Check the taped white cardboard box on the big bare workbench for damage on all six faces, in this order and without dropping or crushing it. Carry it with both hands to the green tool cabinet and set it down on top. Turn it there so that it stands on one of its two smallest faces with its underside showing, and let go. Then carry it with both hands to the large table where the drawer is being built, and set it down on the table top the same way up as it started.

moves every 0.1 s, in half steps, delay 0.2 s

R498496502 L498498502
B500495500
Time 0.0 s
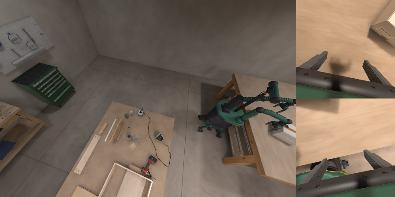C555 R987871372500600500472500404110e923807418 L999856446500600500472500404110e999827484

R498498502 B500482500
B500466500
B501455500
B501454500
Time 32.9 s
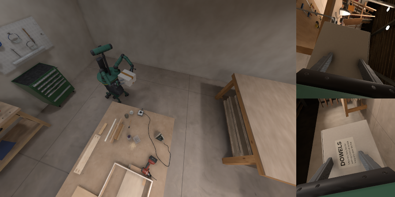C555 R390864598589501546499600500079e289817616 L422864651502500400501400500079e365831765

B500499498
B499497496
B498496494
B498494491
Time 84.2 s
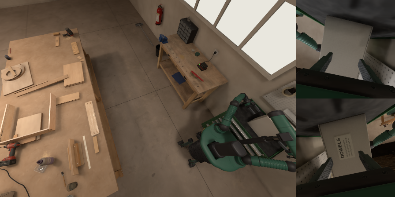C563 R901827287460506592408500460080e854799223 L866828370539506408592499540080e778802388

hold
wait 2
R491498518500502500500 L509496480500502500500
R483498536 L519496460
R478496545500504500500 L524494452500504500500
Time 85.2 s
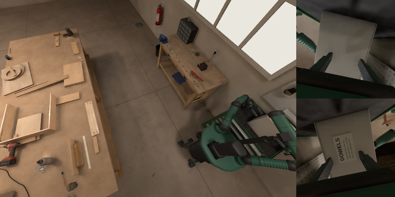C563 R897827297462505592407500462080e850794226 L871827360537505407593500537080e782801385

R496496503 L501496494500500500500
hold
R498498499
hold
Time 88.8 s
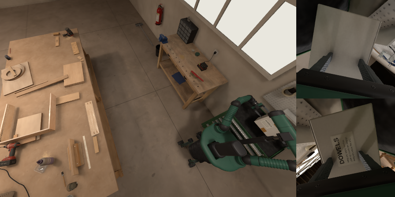C563 R897815302466504594461590482080e846789224 L875814356544502410540410518080e774796385

R477502526516500470500 L498506465515502467500
R477504526516500470500 L498508465514502469500
R478502524515498472500 L497508464513502471500
R478500524514498474500 L500508466512502473500
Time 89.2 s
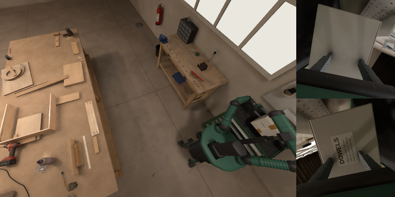C563 R897819302466502594484598492080e846790223 L874818356545500410516402508080e772798387

R480494525510498481500 L502500467511502479500
R480482528507498490500 L503486465508502489500
R480478528506498497500 L503480465505502496500
hold
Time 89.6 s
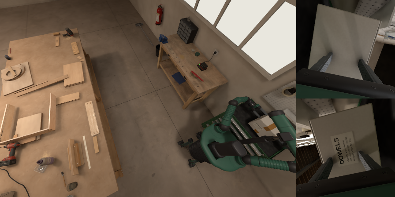C563 R897821301466501594500600499080e847791222 L873820355545499410501400502079e771800388

hold
hold
R479482527
B499500499
B498500496
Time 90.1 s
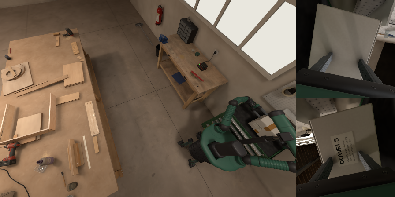C563 R896820301465501594500600499080e847791222 L873819355544499410500400501079e772800388

B496501493
B495501491
B494501489
B492502488
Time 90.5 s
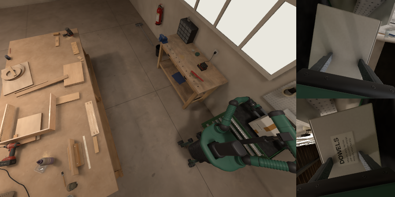C563 R896820299467501594500600499080e845791220 L873820353543499410500400501079e772800388

B491502486
R480482528 B491502484
B490502484
B490502484
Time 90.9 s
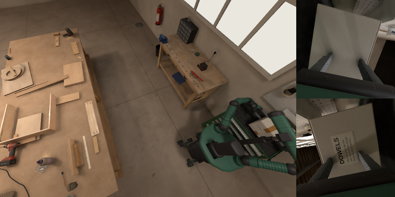C563 R893820293471501596500600499080e838791216 L873819348539499408500400501079e773800386

B491502484
B491502485
B491502486
B492502487
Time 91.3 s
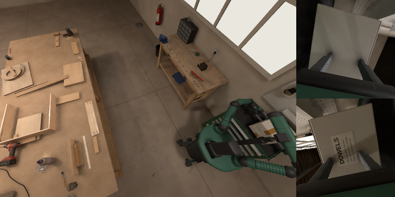C563 R889820285476501597500600499080e831791211 L872819341534499406500400501079e775800384

B493501488
B495501491
B496501494
B498500496
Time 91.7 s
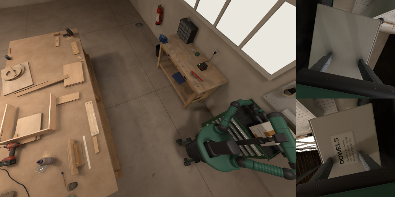C563 R886820279479501598500600499080e826791208 L871819336531499405500400501079e775800383

hold
B499500498
B497501496
B496501494
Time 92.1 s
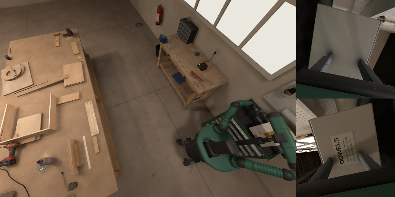C563 R886820278480501598500600499080e825791207 L871819334530499405500400501079e776800383

B495501491
B493501489
B492502487
B492502486
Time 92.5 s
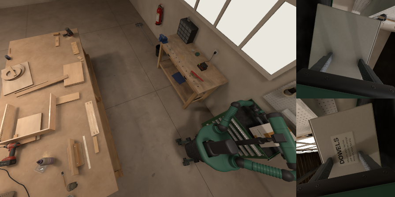C563 R884820274483501598500600499080e820791204 L870819332527499404500400501079e776800382

B491502485
B490502484
B490502483
B490502484
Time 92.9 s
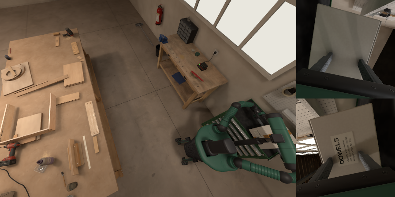C563 R880820268487501599500600499080e813791201 L869819326523499403501400501079e777800380

B491502485
B492502485
B492502487
B493501489
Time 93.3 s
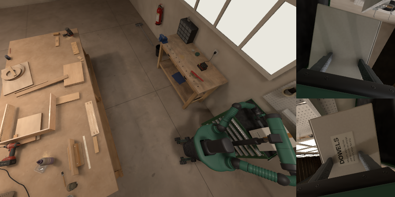C563 R875820261492501600500600499080e805791197 L867819319518499402500400501079e778800378

B495501491
B497501494
B498500496
hold
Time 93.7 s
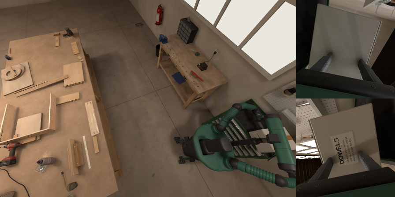C563 R871820256495501600500600499080e801791196 L865819315515499401501400501079e779800377

B499500498
B497501496
B496501494
B495501491
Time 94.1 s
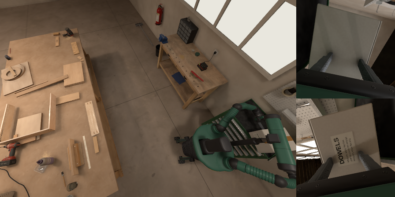C563 R871820255496501600500600499080e799791195 L865820314514499401501400501079e779800376

B493501489
B492502487
B491502485
B491502485
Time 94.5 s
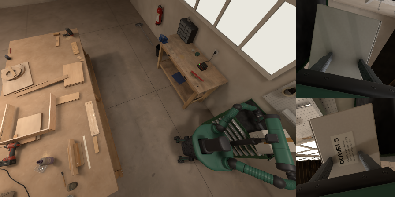C563 R868820252499501600500600499080e794791193 L864820310511499401501400501079e779800375

L492488468 B491502484
B490502483
B490502484
B491502485
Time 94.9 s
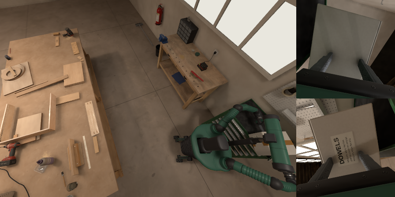C563 R862820245504501600500600499080e785791190 L861819304506499400501400501079e780800373

B492502486
B492502488
B493501489
B495501491
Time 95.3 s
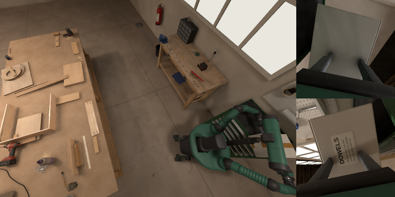C563 R857820240508501600500600499080e778791189 L858819299502499400501400501079e780800371

B497501494
B498500497
hold
B499500498
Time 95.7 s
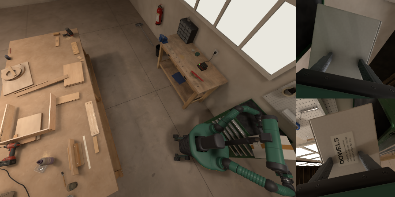C563 R854820237511501599500600499080e775791188 L857819296500499400501400501079e781800370

B497501495
B496501493
B495501491
B493501488
